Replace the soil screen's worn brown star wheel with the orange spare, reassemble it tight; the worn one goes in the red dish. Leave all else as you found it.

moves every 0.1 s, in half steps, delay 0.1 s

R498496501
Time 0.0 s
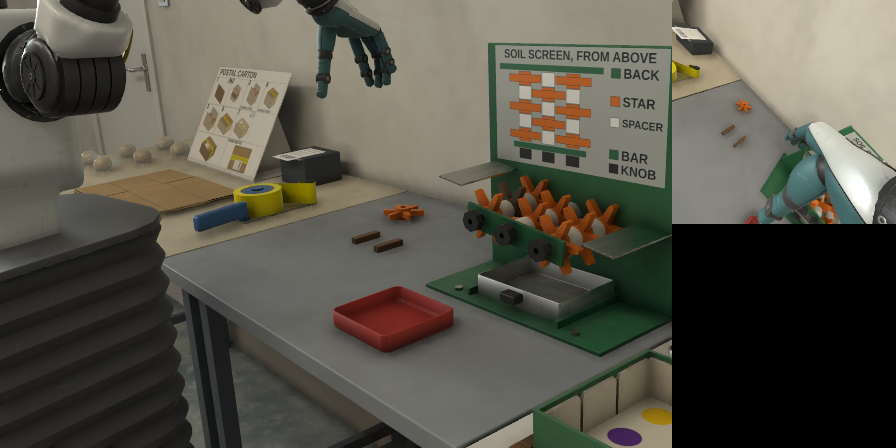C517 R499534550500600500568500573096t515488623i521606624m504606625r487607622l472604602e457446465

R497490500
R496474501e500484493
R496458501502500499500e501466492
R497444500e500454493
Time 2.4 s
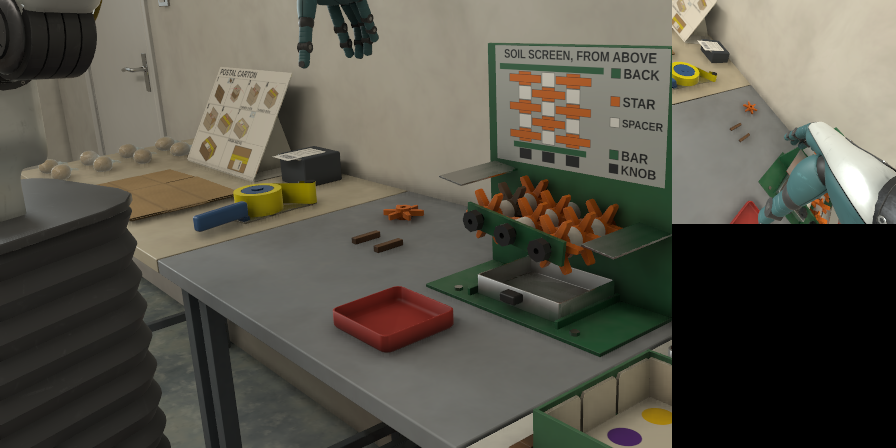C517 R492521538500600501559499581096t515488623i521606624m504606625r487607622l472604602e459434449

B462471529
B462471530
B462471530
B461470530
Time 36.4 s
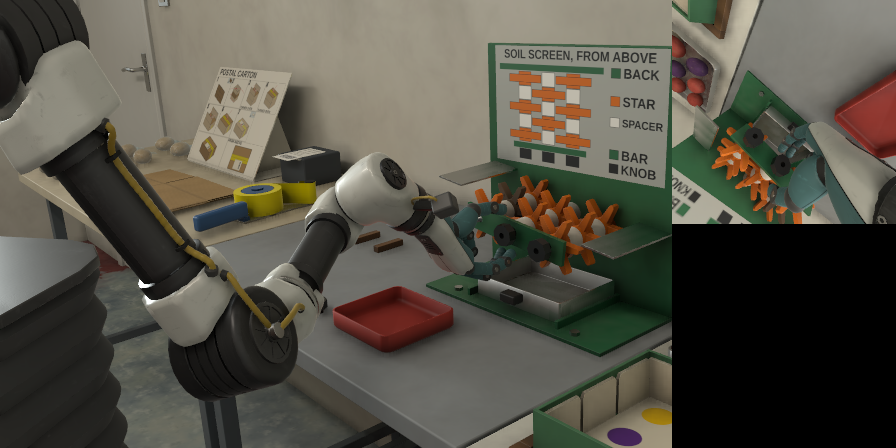C517 R547583504583500557503600496047t515515624i524577625m506578625r490540563l478539556e466576416

R474464536l500500502
R486462518r500500502l500500502
R499476498
R507498485r500501501
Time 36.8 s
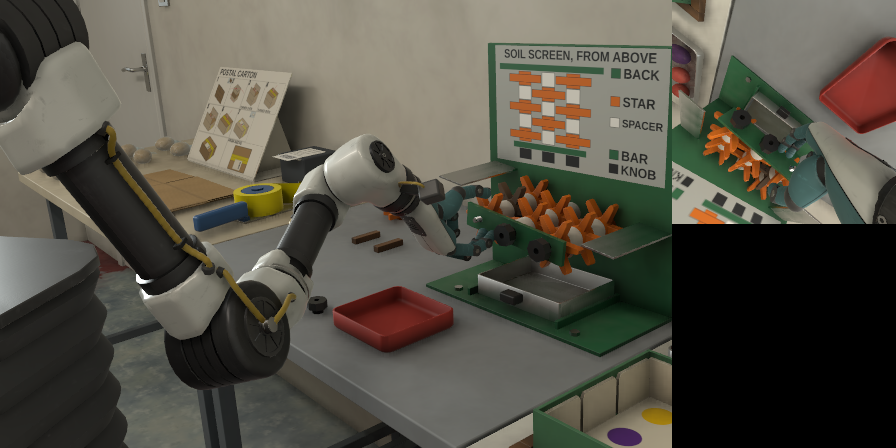C517 R543578511582500557500600500046t515517624i524577625m506577625r490539565l478539558e463576422

R510514483l500500501
R512518479
R520516466
R528508453i502503500
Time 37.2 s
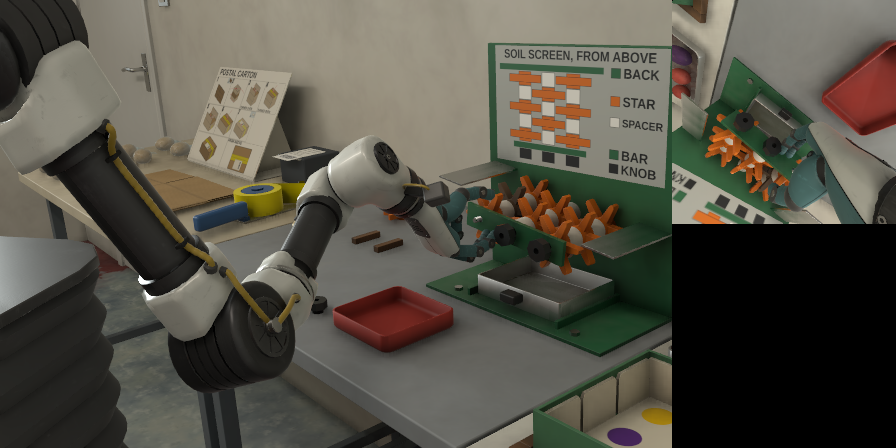C517 R544579509582500558500600501045t515517624i522575625m506577625r490540566l478539560e465576419

R533494449i502499500
R525480460i502496500
R515470472i500498500m501496500
R505464489m501493500
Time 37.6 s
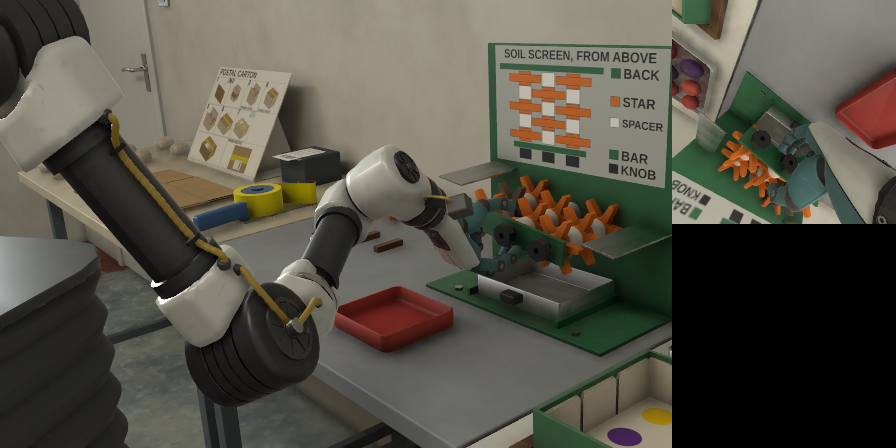C517 R550580500582500557500600500049t515517624i524578625m506582626r490540566l478539560e472573409

R496460501m500492499
R487460517m499491499
R476464535m499491498
R465482547m498494499
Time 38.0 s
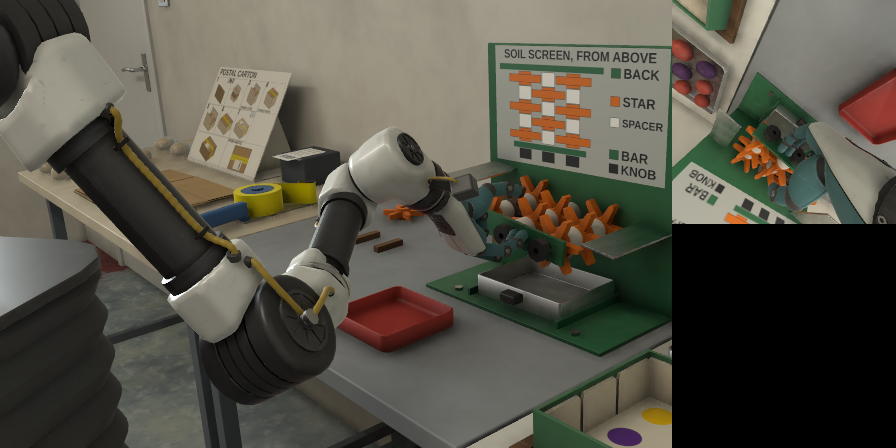C517 R551574499582500557501600499046t515517624i524577625m508578626r490540566l478539560e475571409

R463504554
R473520544m499502500
R483532527m500504501
R494538509i500506501m500504501
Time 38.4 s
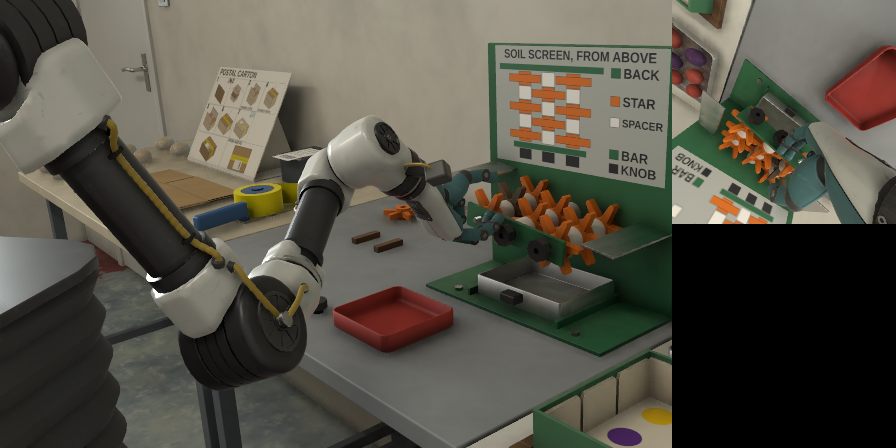C517 R544573508582500557501600499041t515517624i524572625m506573625r490540566l478539560e467575420

R504536495i500507501
R512532482i501509501
R520522466i502508501
R527510456
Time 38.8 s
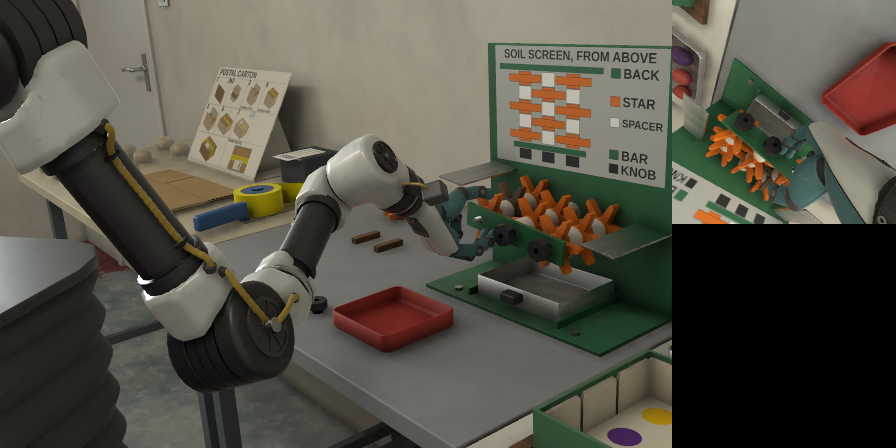C517 R544579508582500557500600500045t515517624i522576625m506576625r490540566l478539560e465576419

R529494452
R522482459i501497499
R515470472i500496499
R505464486m501493498
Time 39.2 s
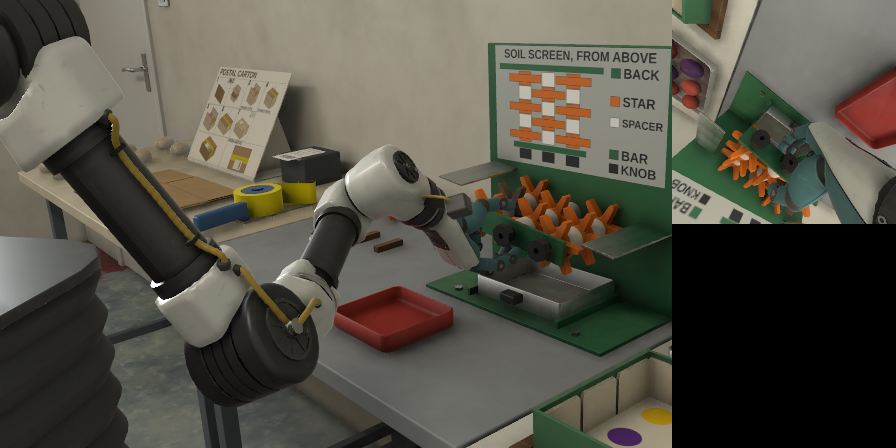C517 R550580500582500557500600500050t515517624i524580626m506582626r490540566l478539560e472573409

R497460500i499498500m500492498
R486462515m499491498
R475466533m498491498
R465482547501500502500m498494499
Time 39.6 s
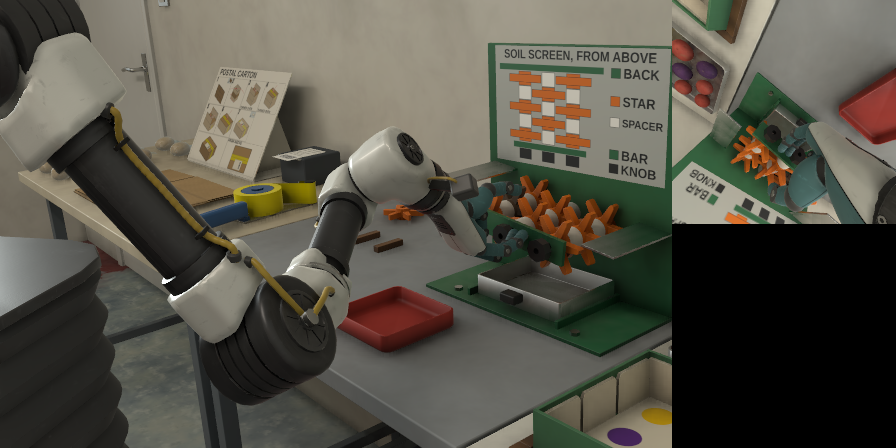C517 R551574498582500557501600499046t515517624i524577625m508578625r490540566l478539560e475571408

R463502554
R471522545m499502501
R483534527m500504501
R494538509i500505501m500504501
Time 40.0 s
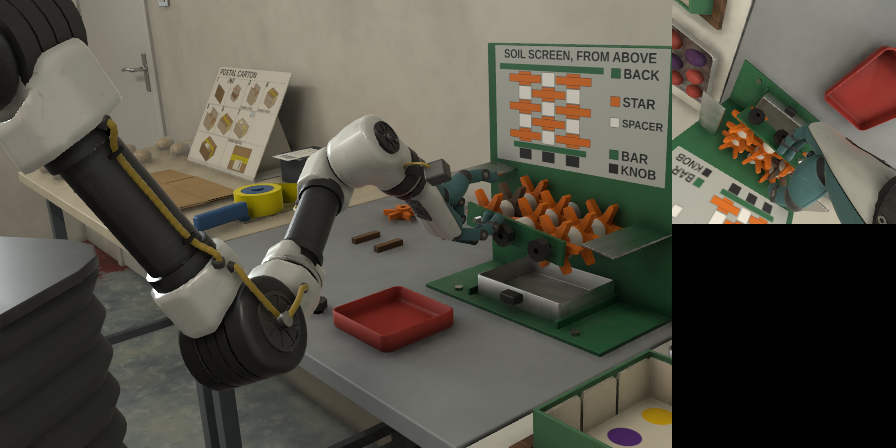C517 R544572507582500557500600499041t515517624i523572625m506572624r490540566l478539560e467575420

R502536496i501507501
R510532480i502508501
R520522466i502508500m500501500
R522512462i503506500
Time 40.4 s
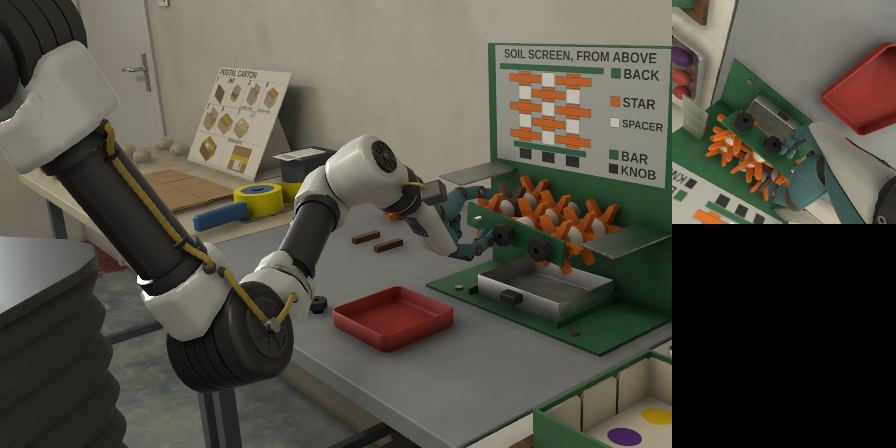C517 R544579508582500557500600500044t515517624i522575625m506576625r490540566l478539560e465576419

Ri502500500
Ri501497500
Ri499496500m501498500
Ri499496500
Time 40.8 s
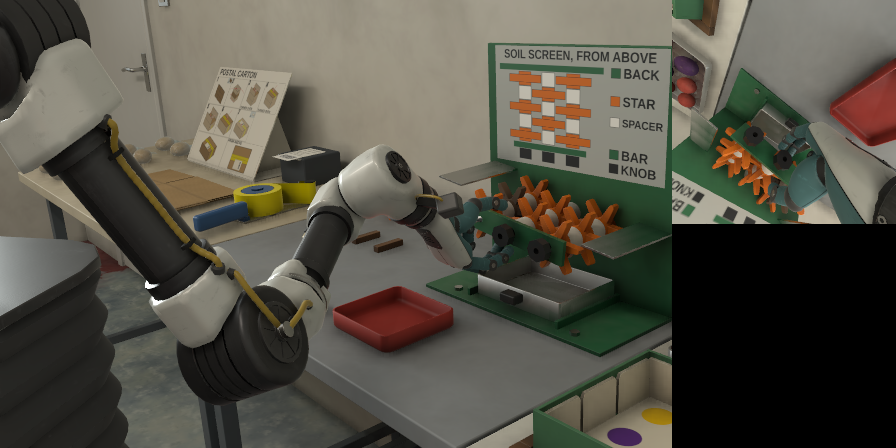C517 R547581503582500557500600500049t515517624i525581626m506579625r490540566l478539560e468575414

R500496497m501497500
R510492483i499497500m500496500
R519486469i499497499m500496499
R519476469i499497500
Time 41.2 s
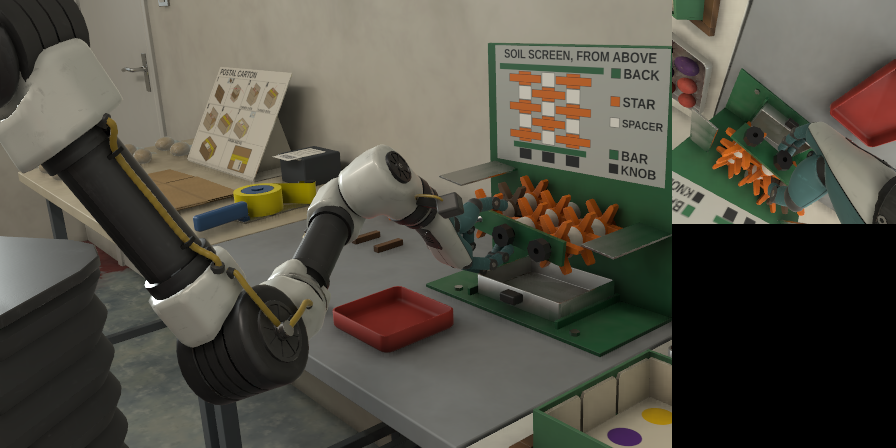C517 R548581503582501557500600500048t515517624i524578626m506580626r490540566l478539560e469575412

R512466479i500499500m500493498
R500460493i500501500m500491498
R492460506m499490498
R480464527m499491498
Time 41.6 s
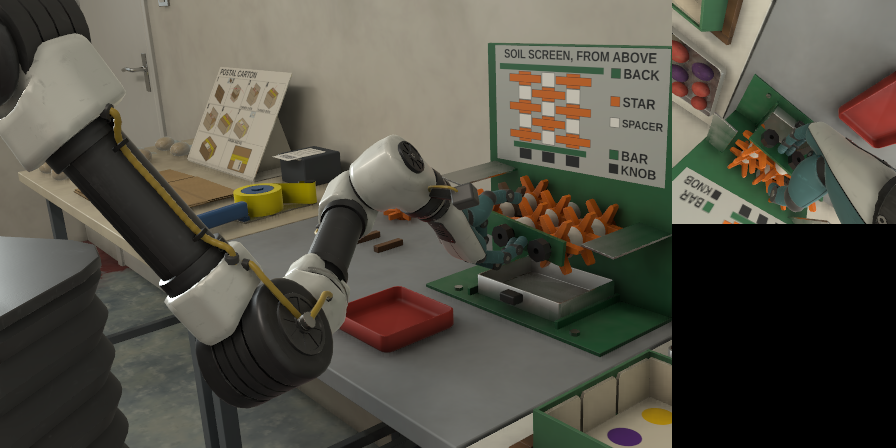C517 R551577498582501557500600499047t515517624i523576625m507580626r490540566l478539560e474572407

R469474542
R464490556
R468512555m498502501
R478528538m499504501
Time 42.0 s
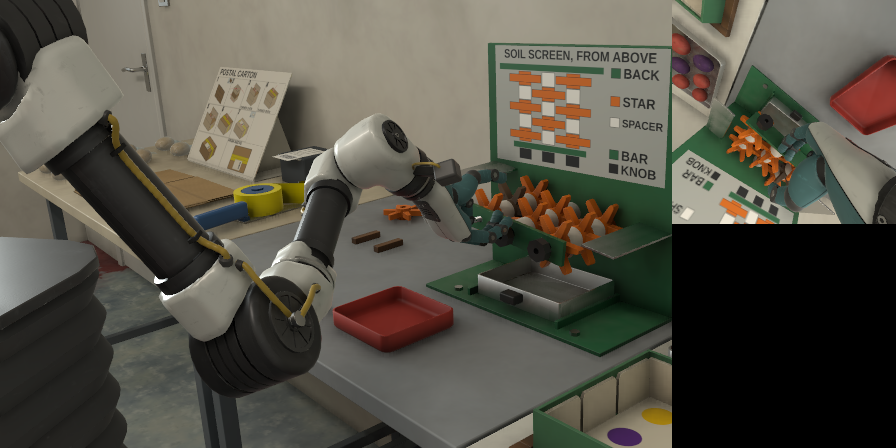C517 R546571504582500557500600499042t515517624i523576625m507570623r490540566l478539560e470574416

R488538518m500505502
R500538500i501506501
R508534487i502507501
R517526473i502507501m500501500
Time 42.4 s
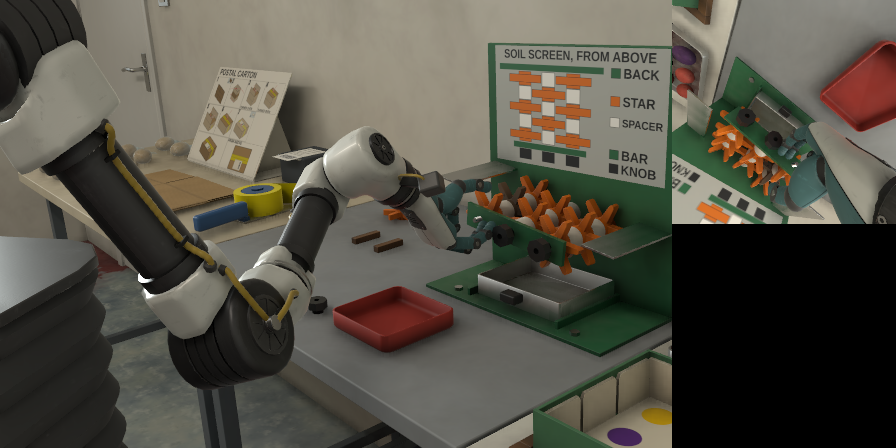C517 R543577509582500557500600500043t515517624i522573625m506576625r490540566l478539560e465576421

R524516461i502506501
R529502452
R526488454i502497500
R517476466i500496499
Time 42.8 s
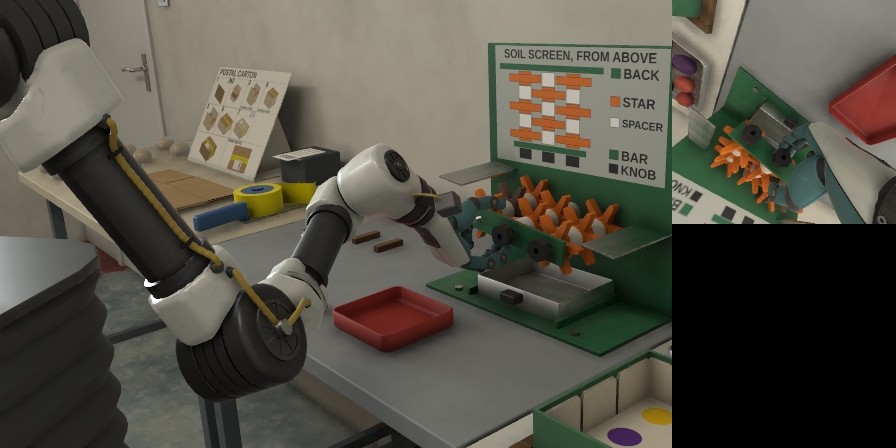C517 R548581503582501557499600500049t515517624i524581626m506579626r490540566l478539560e469575413

R509468479m501494499
R501462494i499498500m501492499
R492460506m500491498
R480462524m499491498
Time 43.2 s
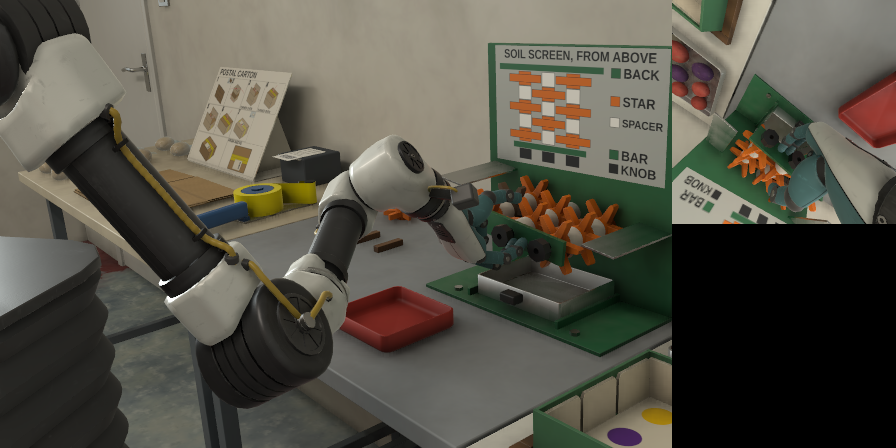C517 R551577498582501557500600499048t515517624i524578625m508582626r490540566l478539560e474572407

R468472541m498492498
R464492553
R467514553m498500500
R477528536m499502501
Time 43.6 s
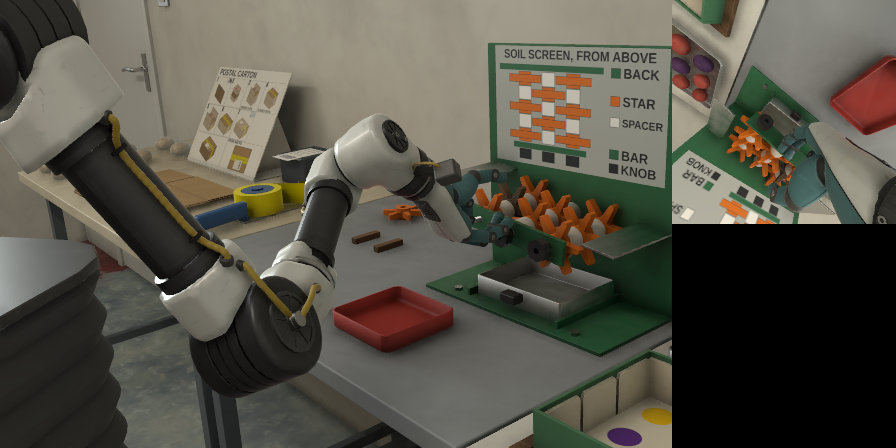C517 R546571504582500557500600499043t515517624i524576626m507572624r490540566l478539560e470574416

R487536517m500504501
R499536498i501505500m500504501
R505534486
R515526472i501504500
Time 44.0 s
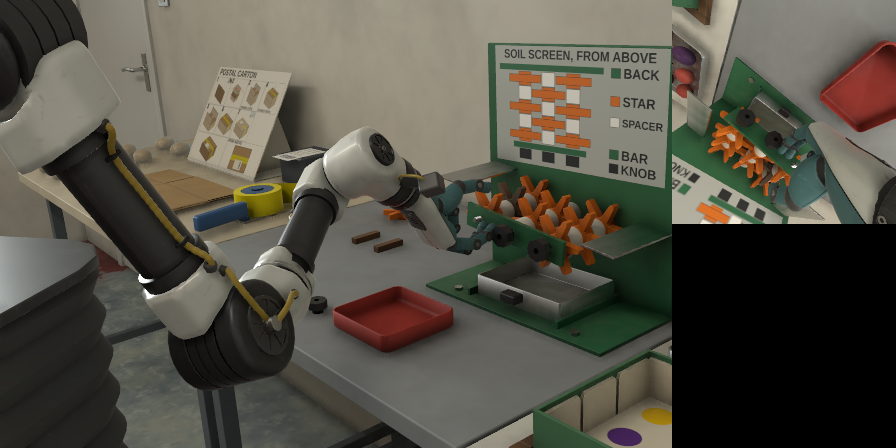C517 R543577509582500557500600500044t515517624i523575625m506576625r490540566l478539560e465576421

R520516463i501501500
R516516471i501498500
R505522486504500502500i501496500
R498518497523500515500i500497500
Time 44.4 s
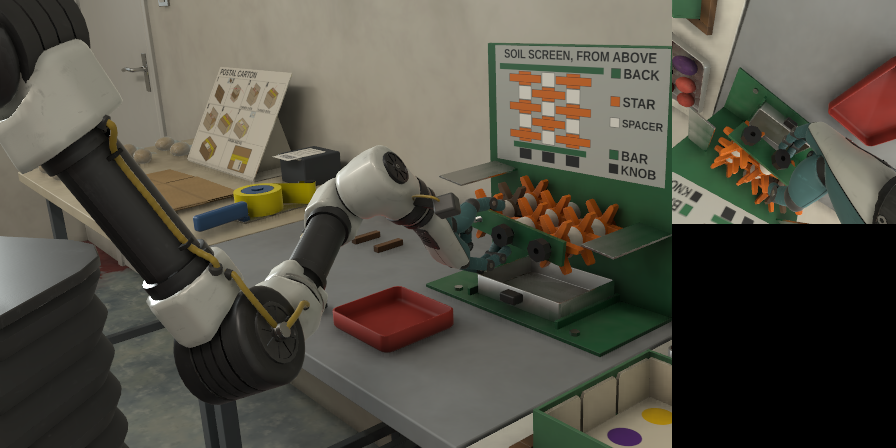C517 R547582503582500557500600500047t515517624i524580625m506577625r490540566l478539560e467575414

R496506501545500532500t500504500i499495500m500495500
R497498500554500537500i499495500
R499496498550500535500t500504500i500495500m500495500
R499496498535500524500t500503500i500495500m500495500
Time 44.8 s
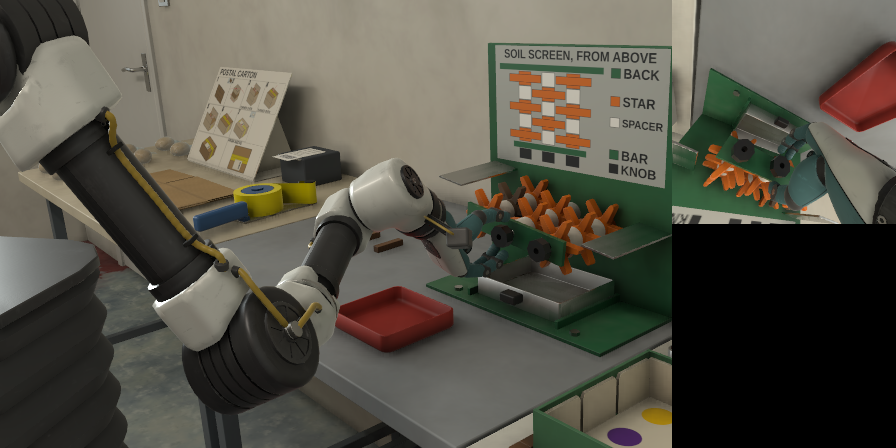C517 R547584503582500557483596524040t515519624i524574625m506573625r490540566l478539560e472573405

Rt500503500i500495500m500495500
R496498501483498487500t500503500i500495500m500495500
R496498501455498468500t500503500i500495500m500495500
R497498502438500458500t500503500i500495500m500501500
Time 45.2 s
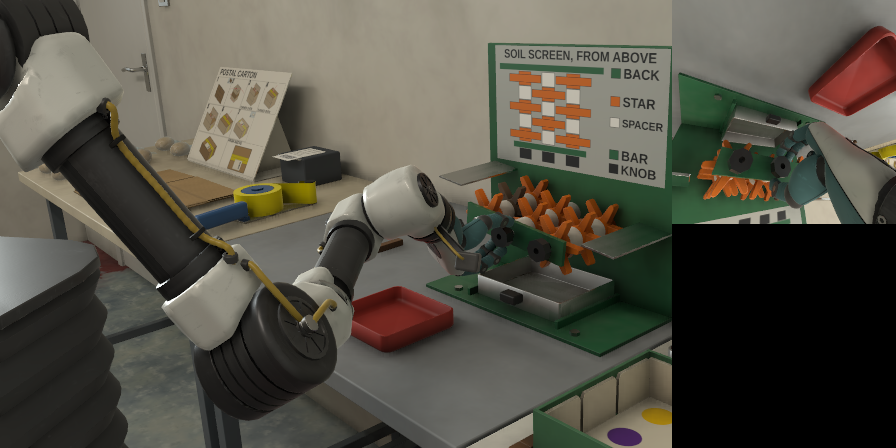C517 R547584503582500557476591535030t515523624i524568625m506568625r490540566l478539560e475571401

R498496501436502455500t500503501i500494500m500502500
R498496501436500455500t500503500i500498499m500497499
R497496500436500455500t501511497i499494498m500492498r500500498l501500498
R497496500436500455500t502519494i498491496m500489496r500500497
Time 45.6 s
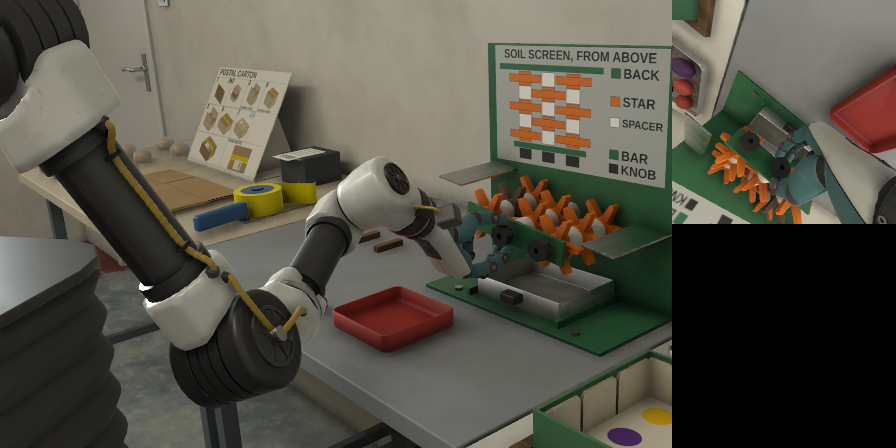C517 R547585503582500557505600493027t515524625i524565626m506567625r490540566l478539560e465576415

R494496499441502459500t502520494i498490497r500500497l501501497
R493496497460502472500t502520494i498489497m499489496r500500497
R492496496481500487500r500500497l501500498
Rt501513497i499492498m500492498r500500497l500500498
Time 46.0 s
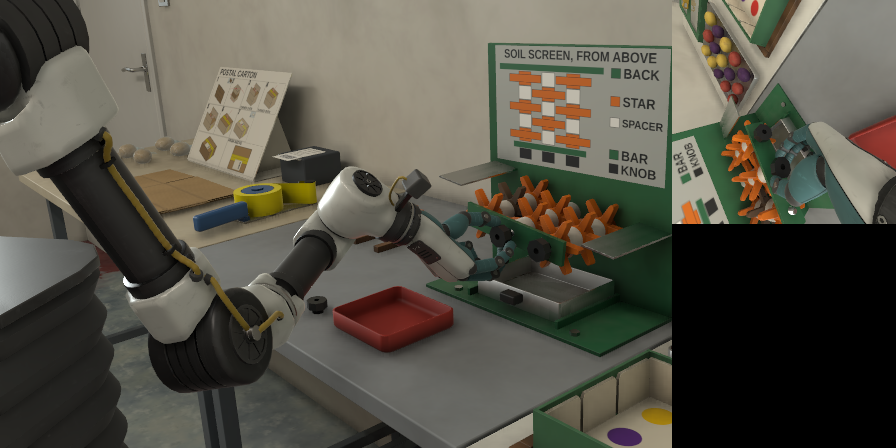C517 R547585503582500557529585457023t516527624i524564625m506565625r490540563l479540556e458578424

R496496498499500498500r500500497l500500498
Rl500500498
Rr500501497l500501498
hold
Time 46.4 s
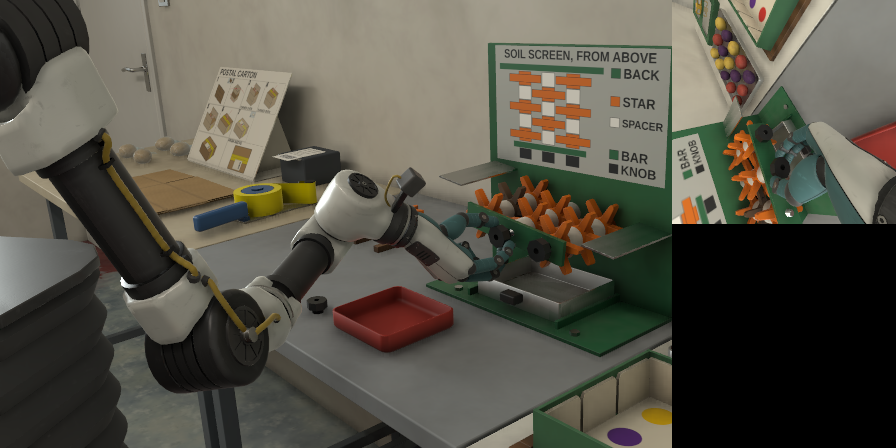C517 R546585503582500557531584455024t515526624i524564625m506565626r490540559l479540554e458578424

R492496496505502504500
R479496488512506513500r499501499l500501498
R470496482520512528500
R468498479530520542500
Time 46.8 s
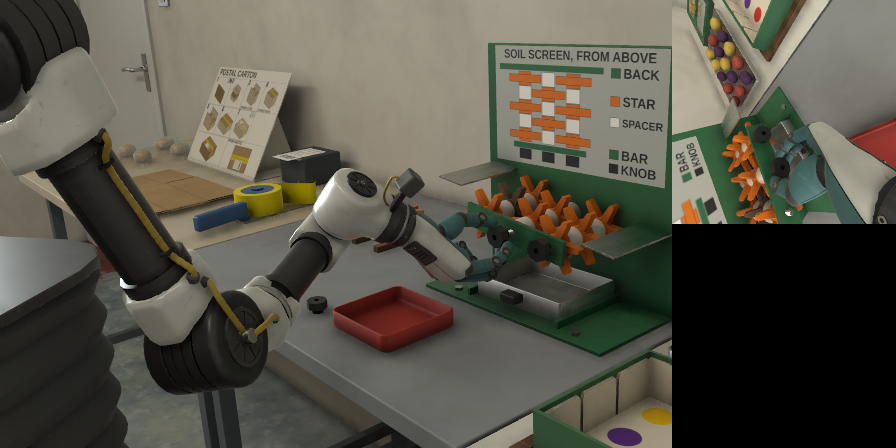C517 R545585502583501556527586457024t515526624i524564625m506565626r490541557l478541552e457579423

R470500479535526551500t501516496r500501499
R469502478535528556500t501518495i498491497m499491496
R469504478531530557500t501520494i498490497m499490496
R468504476529530558500t501521494
